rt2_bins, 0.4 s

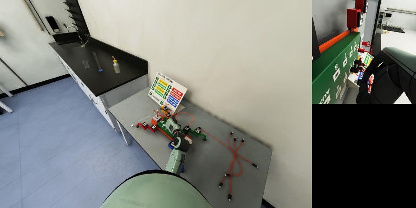R 605 -157 127, 71 -51 -48, 62 78 8, 1, tips 22 41 129, 25 69 131, 8 54 77, -13 52 68. Base. Head 0 44. Camera 113 0 807, 72 0 -69, 0 -100 0

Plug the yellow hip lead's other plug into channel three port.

0 128 128 123 128 126 126 255 128 128 128 128 128 128 128 128 129 128 127 129 128 128 128 128 128
